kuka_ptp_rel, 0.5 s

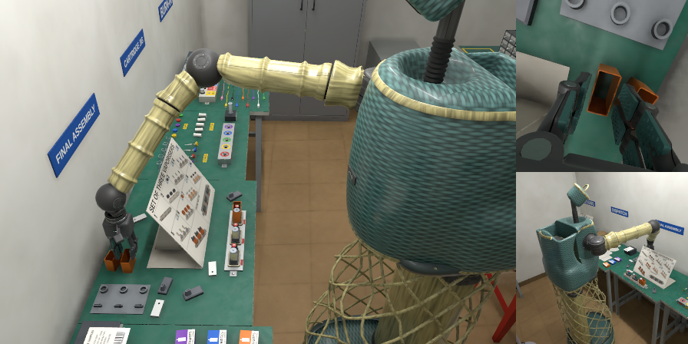R joints 97 20 42 73 -65 -49 -43, 869 -160 79, 0 0 -100, 99 -11 0, 39. Torso joints 812. Base. Camera 535 809 1104, -9 -79 -60, -99 11 0

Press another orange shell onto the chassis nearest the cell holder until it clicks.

PTP_REL {A1 -2.39, A2 -1.00, A3 -0.64, A4 -2.20, A5 0.20, A6 1.53, A7 -0.71}
